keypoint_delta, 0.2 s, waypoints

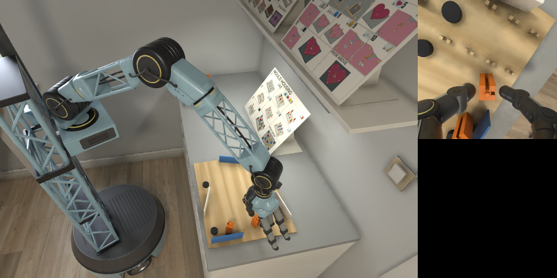R 198 901 451, 3 100 -4, 58 -5 -81, 36, tips 0 -31 175, 30 121 160, 0 29 178, -30 122 160. Camera 966, 1 71 70, 100 -1 0

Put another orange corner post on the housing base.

R500500500502500496497501503t500502500i500504497m500498500r500503497
